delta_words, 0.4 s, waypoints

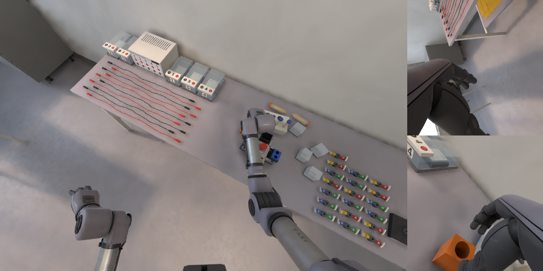R 253 785 387, 0 100 0, 15 0 99, 53, tips 15 13 125, 24 81 126, 5 81 125, -11 40 66, -27 38 59. L -449 655 -41, -68 63 -36, 24 -27 -93, 96, tips 15 12 123, 26 -105 124, 5 -106 125, -16 -106 122, -40 -102 103. Base. Camera 916, 0 93 36, 100 0 0

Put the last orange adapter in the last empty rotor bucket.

R down 37 tipaway 0 open 1t500500500i500499500m500499500r500500500l500500500 L right 0 B500500500
